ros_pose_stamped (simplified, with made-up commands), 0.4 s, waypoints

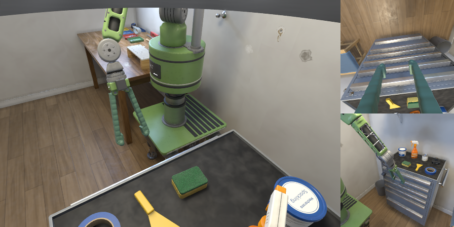R 529 455 969, 0 42 -91, -100 0 0, 80. Camera 696 995 1511, -41 -67 -62, -86 52 2
pose: {position: {x: 0.5293, y: 0.4551, z: 0.9694}, orientation: {x: -0.691, y: 0.690, z: 0.152, w: 0.153}}
gripper: {position: 0.0800}

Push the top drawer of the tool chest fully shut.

finished: true
